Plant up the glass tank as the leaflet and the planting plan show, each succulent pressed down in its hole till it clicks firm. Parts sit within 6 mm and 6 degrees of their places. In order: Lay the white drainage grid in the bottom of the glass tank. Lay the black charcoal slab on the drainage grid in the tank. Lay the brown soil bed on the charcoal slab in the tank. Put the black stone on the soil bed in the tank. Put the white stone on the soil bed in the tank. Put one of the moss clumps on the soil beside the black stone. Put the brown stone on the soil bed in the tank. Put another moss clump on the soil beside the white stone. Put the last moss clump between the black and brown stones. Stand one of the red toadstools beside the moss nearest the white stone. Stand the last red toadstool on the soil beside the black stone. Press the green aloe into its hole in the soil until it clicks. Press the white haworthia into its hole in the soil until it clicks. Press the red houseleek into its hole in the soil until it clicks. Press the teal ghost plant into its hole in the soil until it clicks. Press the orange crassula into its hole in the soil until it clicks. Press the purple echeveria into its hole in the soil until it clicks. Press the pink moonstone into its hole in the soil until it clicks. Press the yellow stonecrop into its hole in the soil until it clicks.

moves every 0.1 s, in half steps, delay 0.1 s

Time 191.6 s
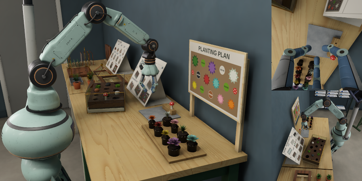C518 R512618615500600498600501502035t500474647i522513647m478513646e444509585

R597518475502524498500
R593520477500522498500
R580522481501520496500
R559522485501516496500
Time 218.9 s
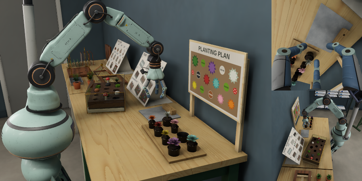C518 R517618594501600501594499533062t500461647i534519647m466519647e447508575

R547516408498486500500
R544516416498486500500
R535516433498490498500
R523514455500492498500
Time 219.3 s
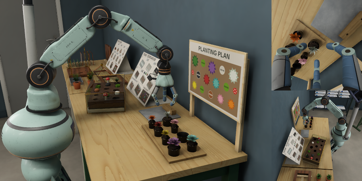C518 R527622575500600500590500543063t500460647i534519647m466520647e453514566

R512508478
R503502492
R500500500
hold
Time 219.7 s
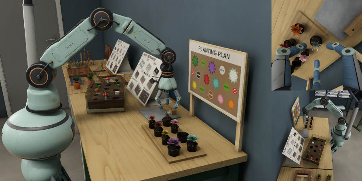C518 R529623570501600500589499545063t500460647i534519647m466520647e456516564

R500502500
R498514500
R496528499
R498536500
R498536500
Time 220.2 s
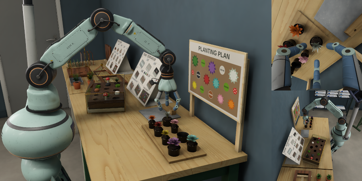C518 R529626570501600500589499545063t500460647i534519647m466520647e456517564

R500532500
R500526500
R500516500498500500500
hold
